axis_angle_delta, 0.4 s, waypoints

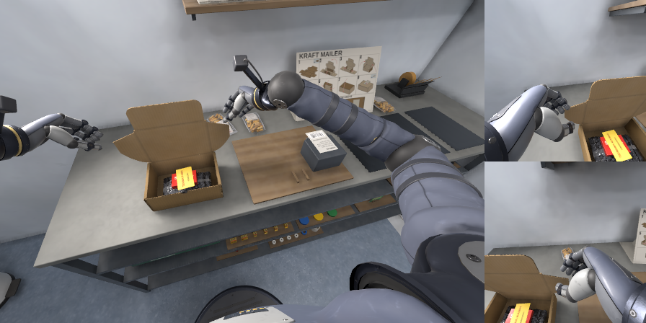R 591 -105 1076, 19 61 -77, 96 -30 0, 25, tips 15 27 125, 21 67 126, 4 67 125, -13 67 121, -28 69 109. L 569 247 1080, 16 -57 -81, -99 -14 -9, 25, tips 15 -27 124, 21 -67 125, 4 -67 125, -12 -68 122, -28 -70 109. Base. Head -16 50. Camera 124 -21 1421, 62 -17 -77, -27 -96 0

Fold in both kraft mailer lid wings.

right position: 1.5 0.8 -1.4; rotation: 0.35 0.90 -0.26 0.4; gripper: 2.4; thumb: 0.0 0.1 0.0; index: 0.0 -0.1 0.0; middle: 0.0 0.0 0.0; ring: 0.0 -0.1 0.0; little: 0.0 0.0 0.0
left position: 4.9 -1.2 -1.4; rotation: -0.60 0.59 0.55 7.8; gripper: 2.5; thumb: 0.0 0.0 0.0; index: 0.0 0.0 0.0; middle: 0.0 0.0 0.0; ring: 0.0 0.0 0.0; little: 0.0 0.0 0.0
base: 0.0 0.0 0.0
head: 0.1 0.0
